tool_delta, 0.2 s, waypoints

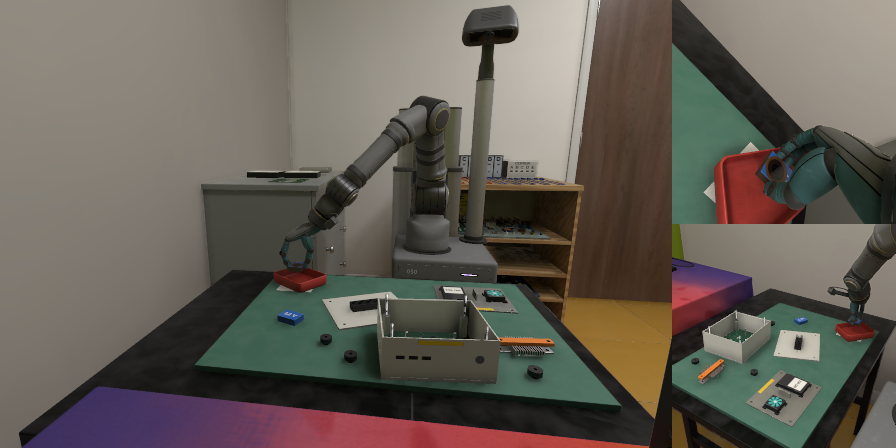R -97 286 858, -2 100 -1, -98 -2 18, 26, tips 13 21 104, 21 59 105, 6 60 105. Base. Camera 1010, 0 21 98, 100 0 0

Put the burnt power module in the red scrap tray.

R500500508500500500485t503526490i498486496m499488495 B500500500
